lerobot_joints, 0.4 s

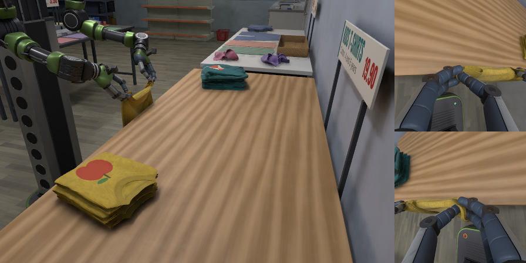R joints 11 -19 98 74 -77 47, 429 -114 105, 55 40 -73, 12 -91 -40, 0, tips 0 -3 144, 12 4 147, -12 6 148. L joints 10 -19 98 74 -77 48, 428 108 105, 54 -40 -74, -13 -91 40, 0, tips 0 3 143, 12 -4 147, -12 -8 143. Torso joints 768. Base. Camera 1027 -1098 504, -26 85 -45, 96 30 0
{"right_j1.pos": 10.8, "right_j2.pos": -18.8, "right_j3.pos": 97.5, "right_j4.pos": 74.0, "right_j5.pos": -76.8, "right_j6.pos": 47.2, "right_grip.pos": 0, "right_thumb_x.pos": 0.0, "right_thumb_y.pos": -3.3, "right_thumb_z.pos": 144.4, "right_index_x.pos": 11.5, "right_index_y.pos": 4.2, "right_index_z.pos": 146.6, "right_middle_x.pos": -11.5, "right_middle_y.pos": 5.7, "right_middle_z.pos": 148.4, "left_j1.pos": 9.9, "left_j2.pos": -18.6, "left_j3.pos": 97.5, "left_j4.pos": 73.7, "left_j5.pos": -76.8, "left_j6.pos": 47.7, "left_grip.pos": 0, "left_thumb_x.pos": 0.0, "left_thumb_y.pos": 2.8, "left_thumb_z.pos": 143.5, "left_index_x.pos": 11.5, "left_index_y.pos": -3.7, "left_index_z.pos": 147.0, "left_middle_x.pos": -11.5, "left_middle_y.pos": -7.9, "left_middle_z.pos": 142.9, "t1.pos": 767.8, "forward.pos": 0.0, "left.pos": 0.0, "turn_left.pos": 0.0}

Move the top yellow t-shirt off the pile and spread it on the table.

{"right_j1.pos": 10.6, "right_j2.pos": -18.4, "right_j3.pos": 97.3, "right_j4.pos": 73.9, "right_j5.pos": -76.8, "right_j6.pos": 47.4, "right_grip.pos": 0, "right_thumb_x.pos": 0.0, "right_thumb_y.pos": 27.4, "right_thumb_z.pos": 122.2, "right_index_x.pos": 11.5, "right_index_y.pos": -22.6, "right_index_z.pos": 130.1, "right_middle_x.pos": -11.5, "right_middle_y.pos": -25.8, "right_middle_z.pos": 129.7, "left_j1.pos": 9.9, "left_j2.pos": -18.3, "left_j3.pos": 97.3, "left_j4.pos": 73.7, "left_j5.pos": -76.9, "left_j6.pos": 47.8, "left_grip.pos": 0, "left_thumb_x.pos": 0.0, "left_thumb_y.pos": -24.8, "left_thumb_z.pos": 123.9, "left_index_x.pos": 11.5, "left_index_y.pos": 24.7, "left_index_z.pos": 130.2, "left_middle_x.pos": -11.5, "left_middle_y.pos": 7.5, "left_middle_z.pos": 135.4, "t1.pos": 767.8, "forward.pos": 70.1, "left.pos": 0.5, "turn_left.pos": 0.0}
